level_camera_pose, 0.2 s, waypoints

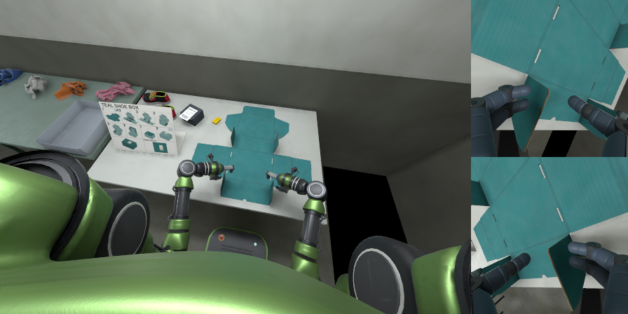R 193 768 300, -32 88 35, 77 46 -45, 53, tips 0 -36 132, 12 34 134, -12 35 134. L -51 767 344, 42 88 21, 88 -45 15, 53, tips 0 35 133, 12 -34 134, -12 -36 134. Base. Camera 1648, 0 86 50, 100 0 0
R548692325468588535577546455053t500500500i500500500m500500500 L487692336542588521588455515053t500500500i500500500m500500500 B500500500

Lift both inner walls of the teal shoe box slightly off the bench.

R563690329476592529580536453054 L475690345533593518592465515052i500501500m500501500
